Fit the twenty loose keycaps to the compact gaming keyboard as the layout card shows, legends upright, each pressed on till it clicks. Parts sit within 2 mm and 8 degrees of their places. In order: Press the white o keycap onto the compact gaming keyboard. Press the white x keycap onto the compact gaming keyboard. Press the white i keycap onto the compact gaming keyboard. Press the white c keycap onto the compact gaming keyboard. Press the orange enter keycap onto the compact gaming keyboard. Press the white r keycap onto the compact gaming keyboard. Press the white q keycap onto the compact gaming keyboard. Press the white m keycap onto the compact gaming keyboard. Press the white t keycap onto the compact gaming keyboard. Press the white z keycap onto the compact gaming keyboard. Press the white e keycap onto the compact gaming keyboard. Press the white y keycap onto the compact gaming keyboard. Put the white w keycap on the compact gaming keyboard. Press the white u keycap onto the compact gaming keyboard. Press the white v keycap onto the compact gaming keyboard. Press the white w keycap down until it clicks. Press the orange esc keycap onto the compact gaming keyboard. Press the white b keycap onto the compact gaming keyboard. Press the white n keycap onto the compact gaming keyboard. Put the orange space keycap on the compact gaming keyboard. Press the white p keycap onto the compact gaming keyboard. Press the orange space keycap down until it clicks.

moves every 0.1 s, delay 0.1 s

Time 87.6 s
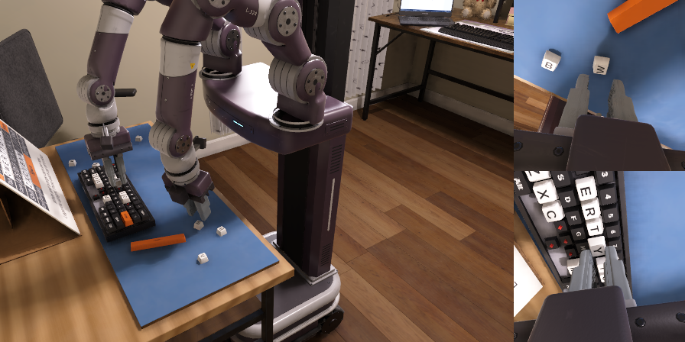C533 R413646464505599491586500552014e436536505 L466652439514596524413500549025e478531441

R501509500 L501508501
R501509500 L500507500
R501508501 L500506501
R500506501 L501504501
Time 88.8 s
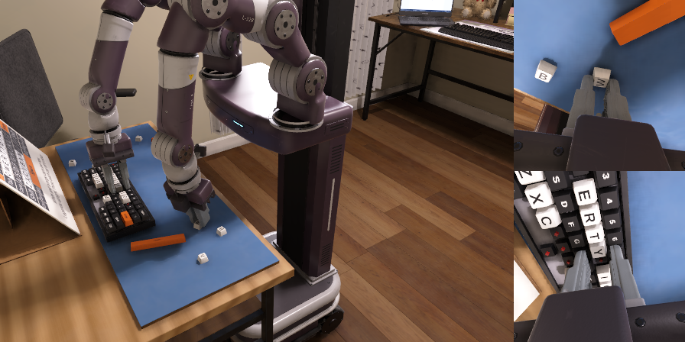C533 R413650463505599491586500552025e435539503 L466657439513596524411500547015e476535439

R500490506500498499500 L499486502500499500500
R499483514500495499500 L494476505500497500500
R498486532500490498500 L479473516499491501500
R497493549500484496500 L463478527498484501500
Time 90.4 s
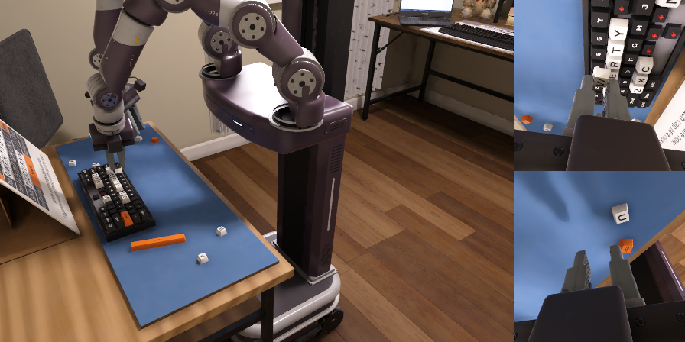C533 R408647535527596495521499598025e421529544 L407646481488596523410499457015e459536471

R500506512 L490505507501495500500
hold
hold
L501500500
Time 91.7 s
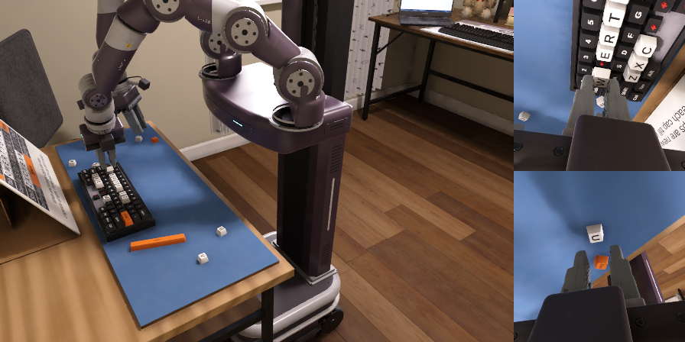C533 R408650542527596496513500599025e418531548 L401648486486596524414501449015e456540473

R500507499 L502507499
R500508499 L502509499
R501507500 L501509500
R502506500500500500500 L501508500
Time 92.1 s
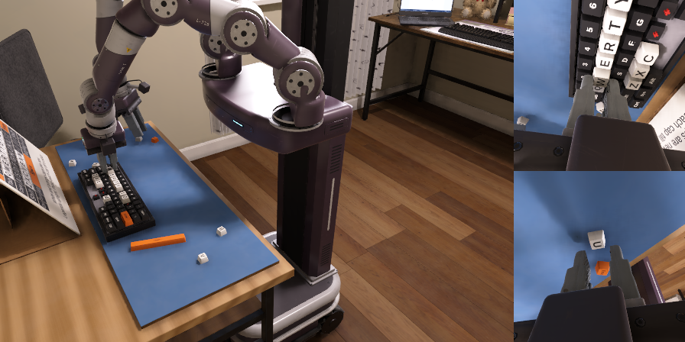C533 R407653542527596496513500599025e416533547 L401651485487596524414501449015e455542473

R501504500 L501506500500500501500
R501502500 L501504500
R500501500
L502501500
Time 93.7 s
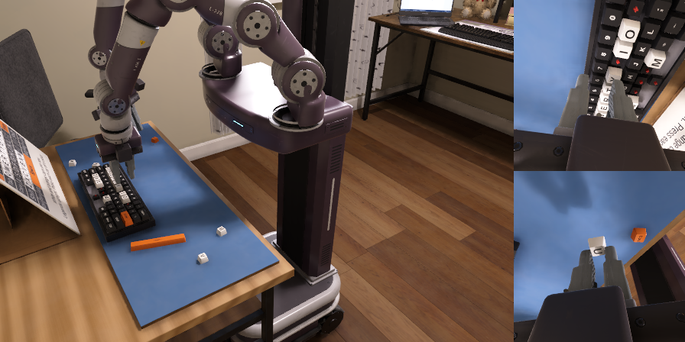C533 R409644525524597492531500595014e424527541 L418647467491598516415500448025e462534466

R506497447498517501500 L547501451492499494500
R506498446498517501500 L547500451492499494500
R506499446498518501500 L547499451492499495500
R506500446498518501500 L548500451492499495500
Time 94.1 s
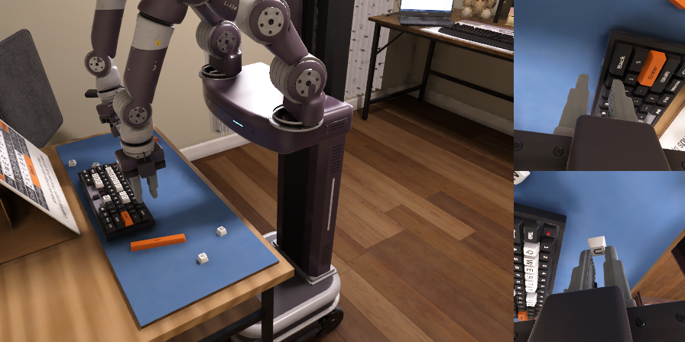C533 R411643502520597486553501585014e428527530 L437648446497600506416500446025e469529456

R506500446497517500500 L548500451492499495500
R506499446497517500500 L547500451492499495500
R505500446497517500500 L546502452492499495500
R506500446498517499500 L545504452494499496500
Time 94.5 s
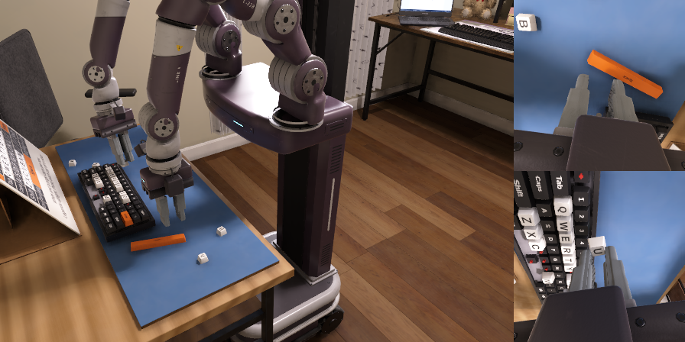C533 R413642479516597480572503569014e431529519 L456648425502600496416500445025e478527446

R506502449499516497500 L543507455
R505505462500512497500 L534510466498500498500
R503507476500508499500 L521511479
R501505489 L509506490
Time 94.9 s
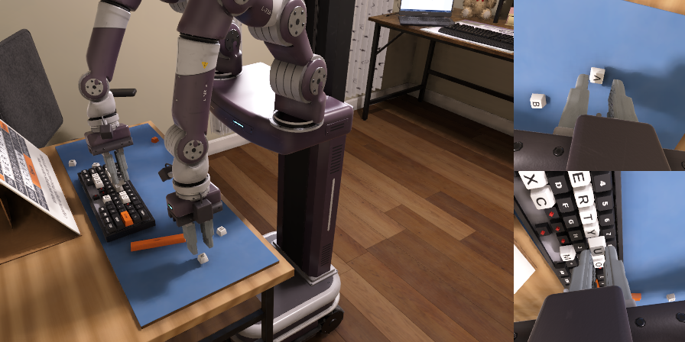C533 R415644461515596477584500554014e433535509 L471652409505600493417500445025e486529435

R500502498499502500500
hold
R500499501499500500500
hold
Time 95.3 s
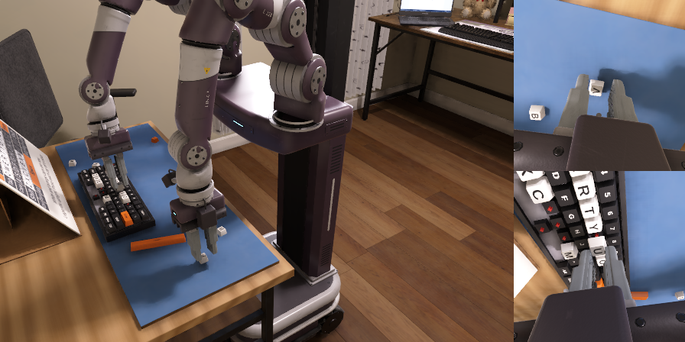C533 R415645459514596476586500551014e434536507 L472653407505600492417500445025e486531432

R500500501
hold
L501499501
hold
hold
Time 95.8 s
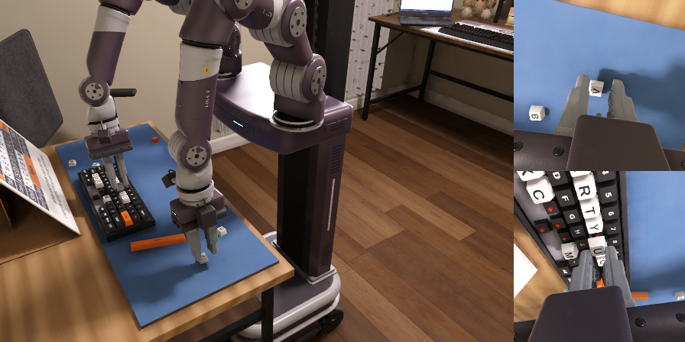C533 R415645459514596476586500552014e433536507 L472653407505600492417500445025e486531432

R500499502 L500499502
hold
hold
hold
R501503501 L501502502
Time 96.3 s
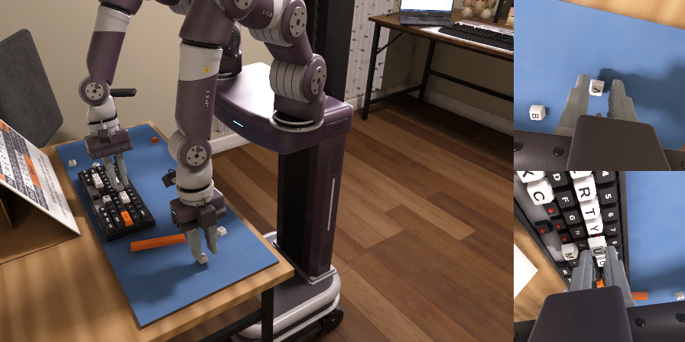C533 R415645459514596476586500552014e433536507 L472653407505600492417500445025e486531433

R502506500 L500506502
R501508500 L500508502
R500509501 L500507501
R500509501 L501505501
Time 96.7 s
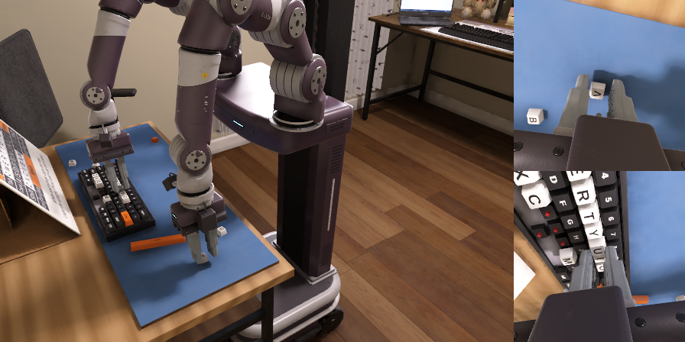C533 R415648459514596476586500552014e433538506 L472656408505600492417500445025e485533432

R501507501 L501503501
R501506502 L500502501
hold
R501502502
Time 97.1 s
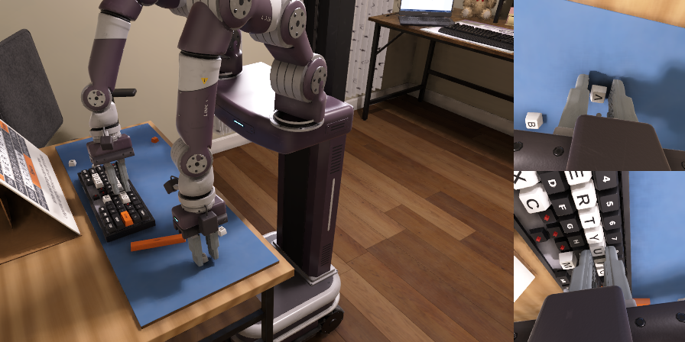C533 R415649459514596476586501552015e432539505 L472658408505600492417500445025e485534431

R501499501
R501498501500500500511 L500499501500500500487
hold
L501499501
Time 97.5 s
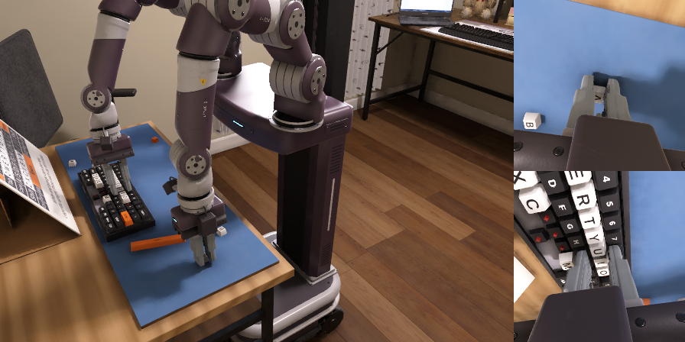C533 R415649459514596476586500552025e433539506 L472658408505600492417500445015e484534431

R500499501
hold
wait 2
R498491506502500501500
R494485512504500502500
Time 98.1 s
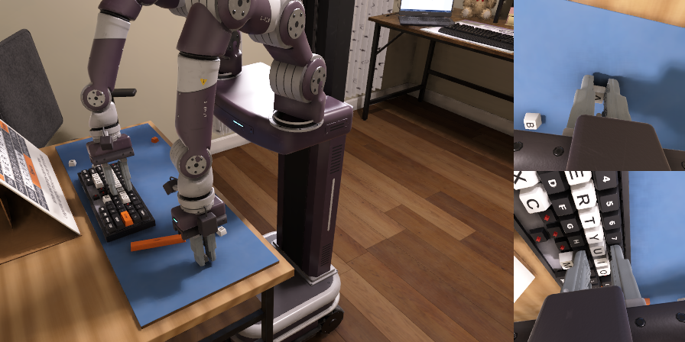C533 R415649459514596476586500552025e433539506 L472658408505600492417500445014e485534431

R486487523507500504500
R480494534511500507500
R477496539514500508500
R477496538514500508500
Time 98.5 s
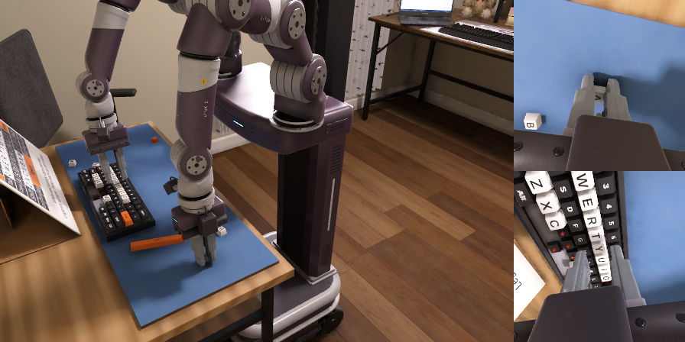C533 R410645468508599486586500552025e433534509 L472658408505600492417500445014e485534431

R481497532510500506500
R487498523
R493499513
hold
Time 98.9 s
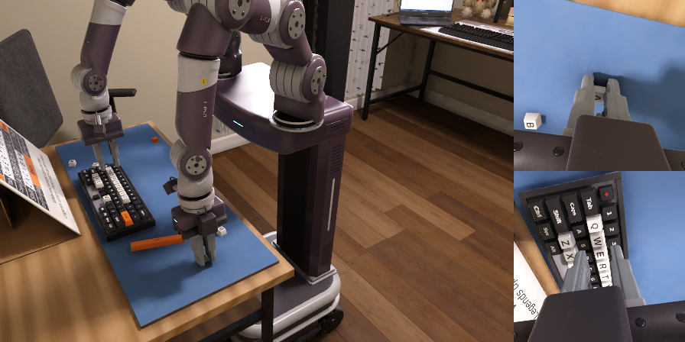C533 R402644481501600499586500552025e431532512 L472658408505600492417500445014e485534431

R500499502
hold
R501500501500500501475
R500505502
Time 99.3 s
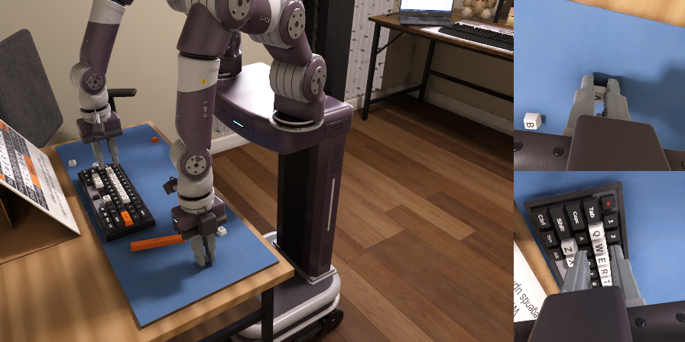C533 R402644482500600500586500552025e431532513 L472658408505600492417500445014e485534431

R500509502
R500510502501500500500
R500509501
R500508501
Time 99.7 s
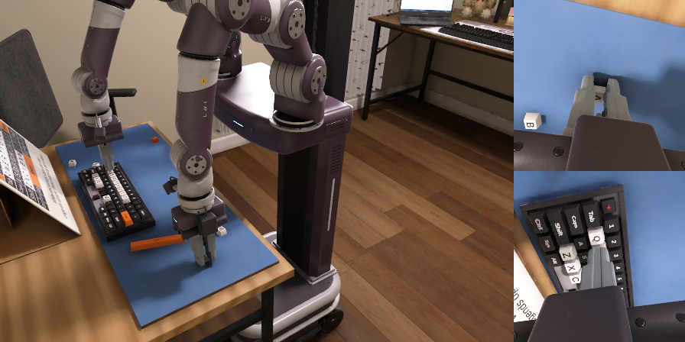C533 R401647482500600500586500552000e430534512 L472658408505600492417500445014e485534431

R500507501
R501507501
R501508501
R501508501
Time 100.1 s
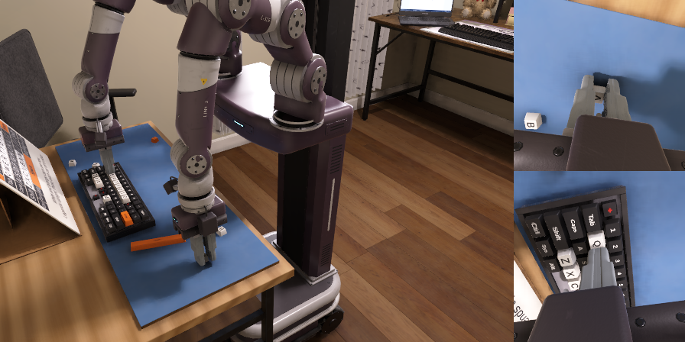C533 R401649482500600501586500552000e429536511 L472658408505600492417500445014e484534431

hold
R501502502
R501498502
R501497501
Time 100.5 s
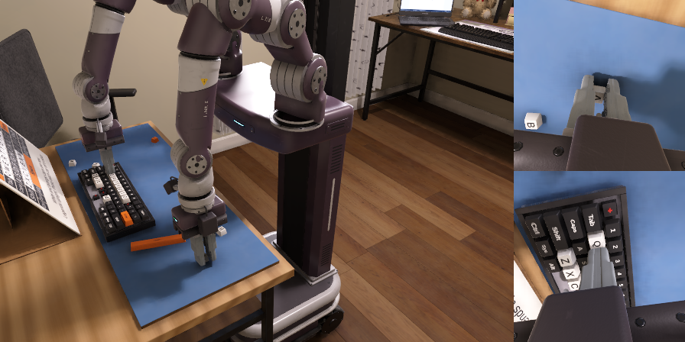C533 R401649482500600500586500552000e429536511 L472658408505600492417500445014e484535431

R501497501
hold
hold
R502492506500494500525 L499486502
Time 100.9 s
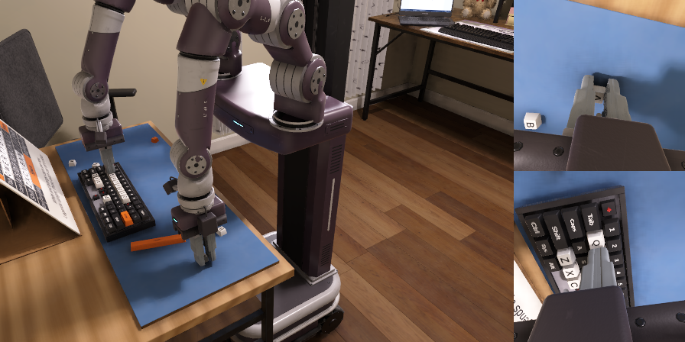C533 R402649482500600501586500552000e429536511 L472658408505600492417500445014e485534431

R504487514500487500500 L495475506
R507489525500477499500 L481472517500501500500
R509496533501469498500 L466478529
R510499537502465498500 L457485536
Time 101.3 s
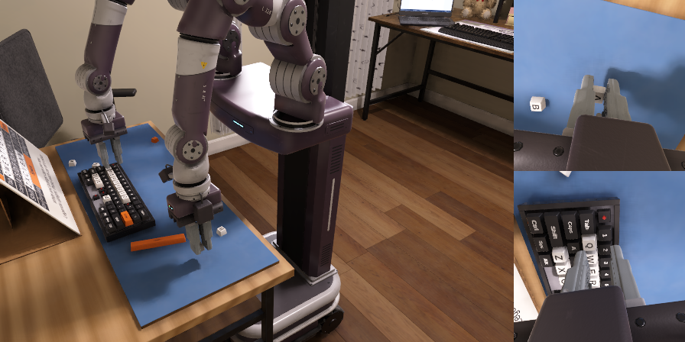C533 R403645488500600501575500567025e431531515 L469650410505600491416500445014e485528436

R510499538502464498500 L455491537500501500500
R511499538502464497500 L454495537
R512499537501464497500 L454497538
R512499537501464497500 L454499538
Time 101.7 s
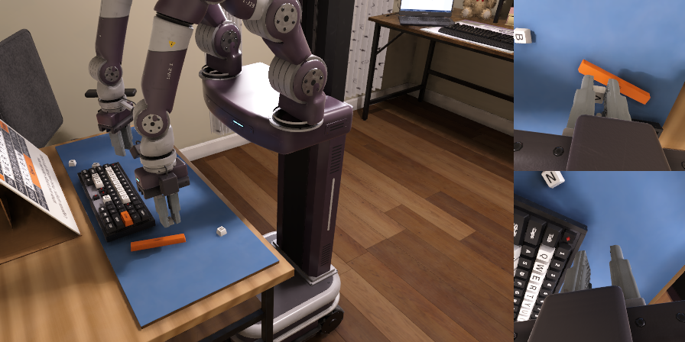C533 R407645503502600503531496595025e431527522 L450646425506599490416500446014e477527448

R512499538502464497500 L455500538501501501500
R511500538502465497500 L455500537
R511501537501465497500 L454499537
R512502537501464496500 L454499537501501501500
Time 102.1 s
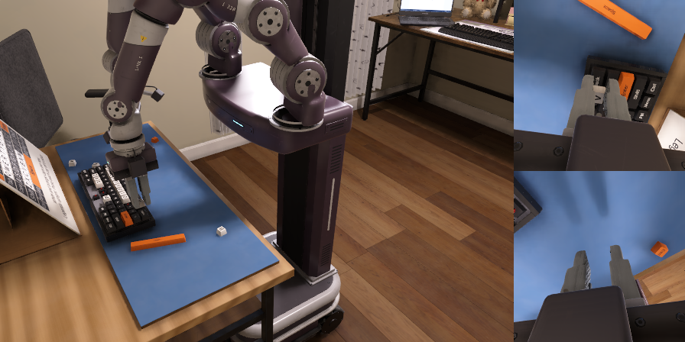C533 R412646519503600506480495598025e431524529 L432645441506599490415500447014e467531458

R512503537501464496500 L454500537
R512504537500464495500 L454501537
R512506535500466495500 L457501536
R509508527500473497500 L468505528501501501500
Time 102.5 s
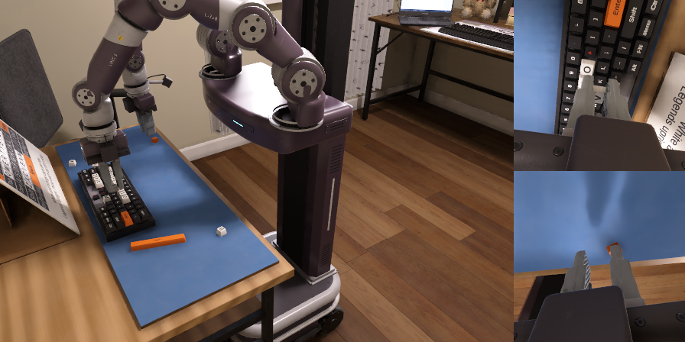C533 R417647534506600508433498574025e429523536 L412646456506599491415500448014e458539468

R506508517499483499500 L479508517
R503505507500492501500 L491506507
R501501502500497501500
R501498500
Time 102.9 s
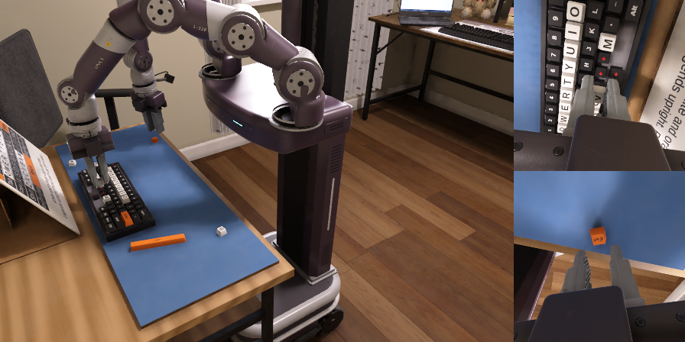C533 R420651542506599508415501552025e427525541 L402648465506599491414501448014e453546472

hold
hold
hold
R501500499
R502500498 L501499499
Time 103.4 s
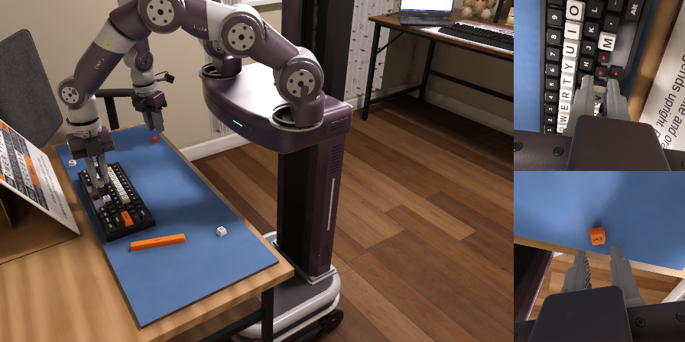C533 R419650542505600508415500552025e427525541 L403648465505599491414500448014e453546472

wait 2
R501499500
hold
R501501501 L501502500
R501505502 L501506500
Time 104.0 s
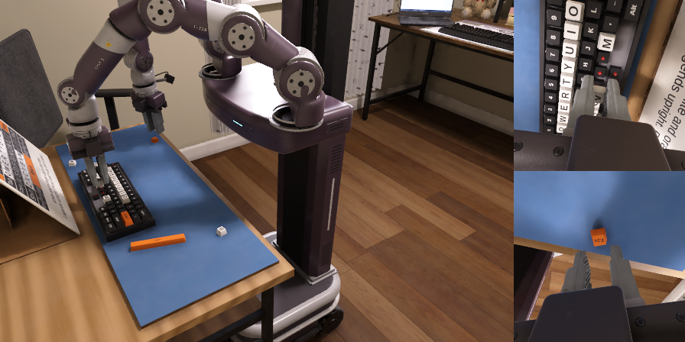C533 R420651542505599508415500552025e427525541 L403648464505599491414500448014e453546472

R500508502500501500500 L501509500499499500500
R500508501 L501509499
R501507500 L501508499500500500500
R502505499 L501508500
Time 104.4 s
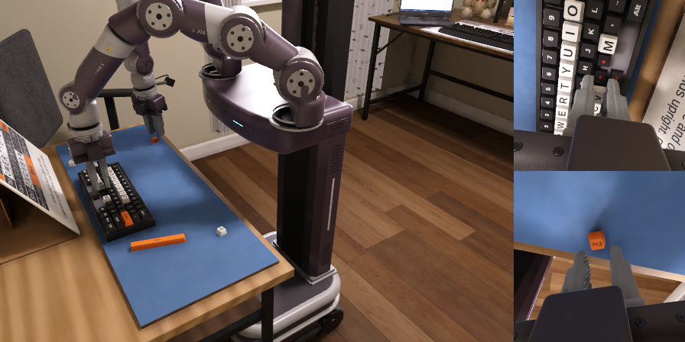C533 R419654543506599508415501553025e426528541 L403652464506599491415500448014e452548472

R501503499 L502507500
hold
L501504499
L501501499
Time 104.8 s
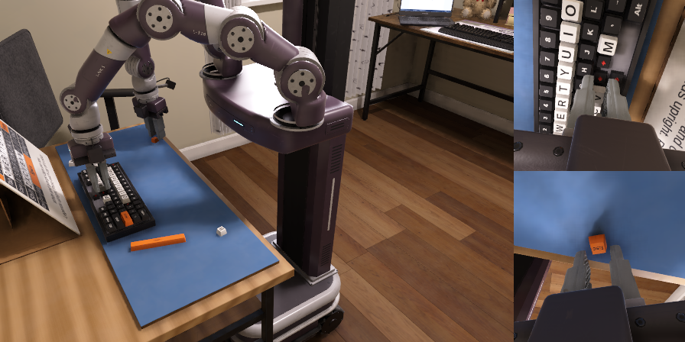C533 R420656543506599508415500553025e425530541 L402653464505599491415500448015e451549472

R501500500500500500487 L502499500500500500510
hold
R501499500
hold
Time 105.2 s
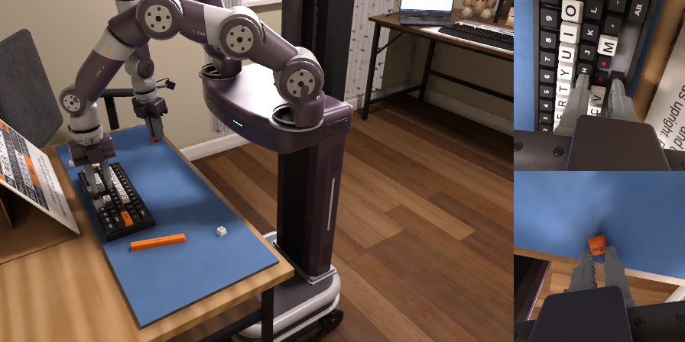C533 R419656543506599508415500553014e425530541 L403653464506599491414500448025e451549472

R501494500501500499500 L504494498
R501486500502500498500 L510486496500499500500
R499479494501501498500 L523485491502498501500
R495476484500504501500 L540491484503498502500
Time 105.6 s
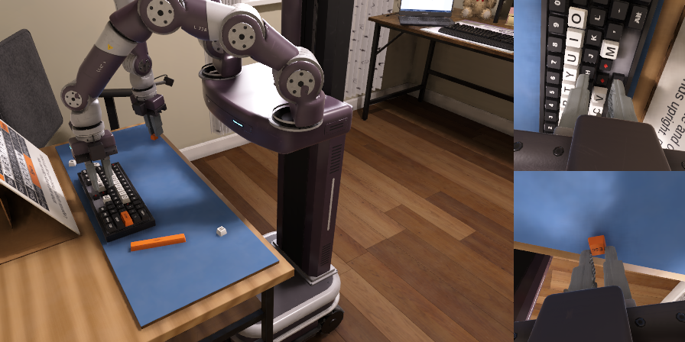C533 R419652543508599510415501553014e425528540 L405649463505599491415500447025e453546472

R492479474499508503500e518486492 L552496479504498503500
R489485467499510502500 L556499478504497503500
R488490465499511500500 L556500478504497503500
R487494464500511499500 L555499478504497502500
